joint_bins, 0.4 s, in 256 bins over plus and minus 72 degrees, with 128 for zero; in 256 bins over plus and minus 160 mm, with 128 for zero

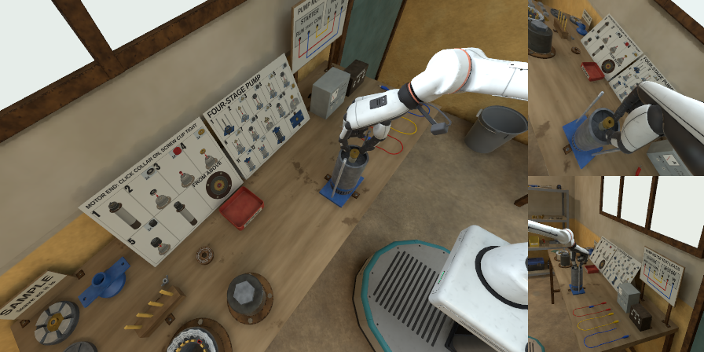R joints 8 -2 109 16 54 -68, 595 21 210, 1 -1 -100, 87 49 1, 10, tips 22 44 176, 23 89 178, 9 62 92, -14 60 82, -31 58 74. Torso joints 403. Base. Camera 468 521 802, 40 -36 -84, -75 -66 -8

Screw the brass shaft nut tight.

129 130 126 128 128 127 2 129 134 126 129 122 126 128 129 126 128 128 126 129 129 127 128 128 128 128
